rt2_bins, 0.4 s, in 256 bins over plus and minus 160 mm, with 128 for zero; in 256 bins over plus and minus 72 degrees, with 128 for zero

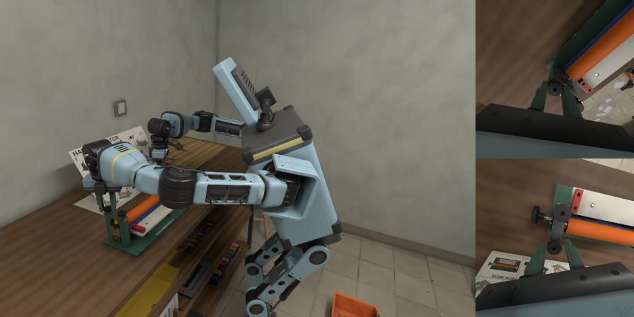R 533 -48 162, 1 0 -100, -4 100 0, 37. L 648 228 161, 1 0 -100, -99 -14 -1, 27. Base. Camera 226 1009 719, -2 -91 -41, -100 0 5

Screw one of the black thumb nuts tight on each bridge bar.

0 128 128 128 129 129 45 252 128 128 128 129 129 48 255 128 128 128
